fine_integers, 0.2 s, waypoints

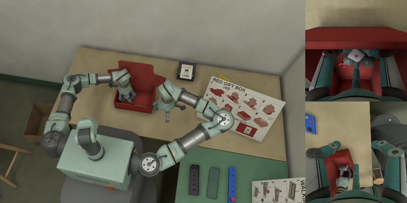R 386 -231 974, 0 0 -100, -77 64 0, 84, tips 0 -50 147, 44 25 147, -43 25 146. L 536 53 787, 0 0 -100, 84 54 0, 32, tips 0 23 146, 18 -10 145, -25 -14 146. Base. Camera -200 -277 2163, 47 10 -88, 21 -98 0
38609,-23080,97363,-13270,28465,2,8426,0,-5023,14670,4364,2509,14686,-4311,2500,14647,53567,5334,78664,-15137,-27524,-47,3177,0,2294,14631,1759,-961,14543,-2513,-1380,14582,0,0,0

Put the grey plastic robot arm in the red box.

38631,-23038,97362,-13195,28423,32,8510,0,-5069,14668,4389,2535,14681,-4337,2523,14649,53646,5449,78612,-15126,-27481,-6,3914,0,2763,14666,2151,-1185,14564,-2898,-1532,14613,-1,3,1
